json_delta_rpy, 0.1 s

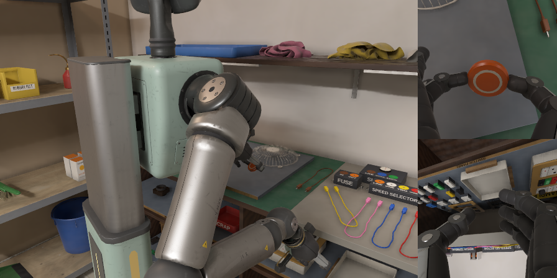R 351 -280 745, 64 0 -77, 0 100 0, 29, tips 0 -24 145, 23 23 147, 0 22 147, -23 23 147. L 479 129 862, 64 0 -77, 0 -100 -1, 43, tips 0 31 130, 23 -77 145, 0 -29 133, -23 -78 145. Base. Camera -318 -747 1369, 53 79 -31, 83 -56 -2

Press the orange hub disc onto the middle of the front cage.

{"right": {"grip": 0.24}, "left": {"grip": 0.22}}
